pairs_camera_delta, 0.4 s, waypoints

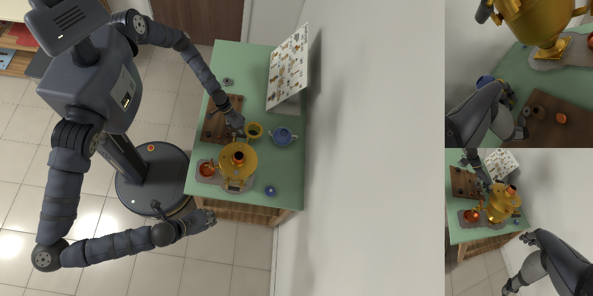R -97 272 1020, -1 40 92, 85 -48 22, 96, tips 15 -12 123, 21 106 124, 4 106 125, -13 107 122, -28 104 102. L 63 -86 1433, 2 43 90, -78 -56 29, 21, tips 16 -22 106, 17 -72 108, 6 -43 74, -10 -40 66, -22 -39 59. Base. Camera 1313, 1 -40 -92

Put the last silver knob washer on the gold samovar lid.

R: position x=+0 y=+0 z=+0 thumb thumb_x=+0 thumb_y=+0 thumb_z=+0 index index_x=+0 index_y=+0 index_z=+0 ring ring_x=+0 ring_y=+0 ring_z=+0 | L: position x=+0 y=+17 z=+31 rotation rx=+0.0 ry=+0.1 rz=-0.4 grip=+1 thumb thumb_x=+0 thumb_y=+1 thumb_z=+0 index index_x=+0 index_y=+0 index_z=+0 middle middle_x=+0 middle_y=+0 middle_z=-1 ring ring_x=+0 ring_y=+0 ring_z=-1 little little_x=+0 little_y=+0 little_z=+0 | base forward=+0 left=+0 turn_left=+0.0
